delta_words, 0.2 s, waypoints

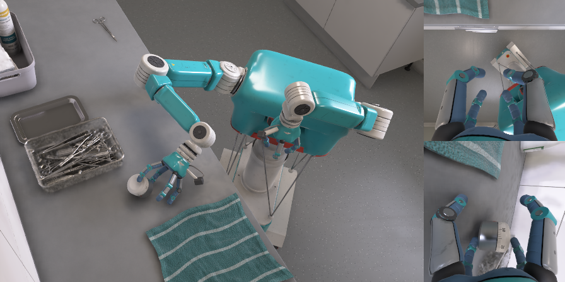R -24 1077 606, -60 50 -62, -76 -61 23, 106, tips 0 -64 124, 62 0 124, 0 55 125, -52 0 125. L 327 960 710, 0 100 0, -96 0 27, 46, tips 0 30 123, 30 0 123, 0 -30 123, -30 0 123. Camera 2030, 11 80 59, 99 -13 0

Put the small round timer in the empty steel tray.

R right 2 away 2 tipaway 0 open 1i497500500m500501500r500500500 L tipaway 0 open 1t500500500i500500500m500500500r500500500
